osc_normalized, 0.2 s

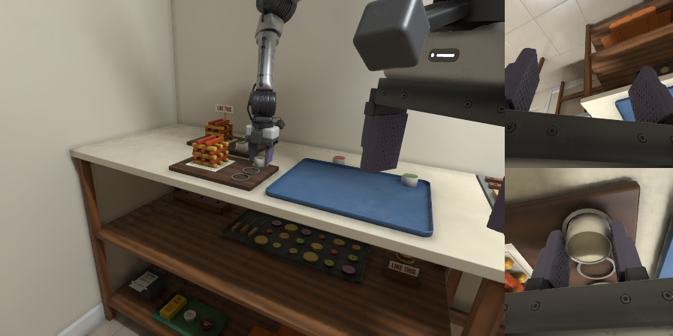R 249 -443 47, 0 0 -100, -58 81 0, 43. L 461 229 265, 0 0 -100, 0 -100 0, 94. Base. Camera 680 353 346, -42 -84 -35, -90 44 4

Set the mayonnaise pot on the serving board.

[0.000, 0.000, -0.002, 0.000, 0.000, 0.000, -0.24, 0.000, 0.000, 0.000, 0.000, 0.000, 0.000, -1.00, 0.000, 0.000, 0.000]
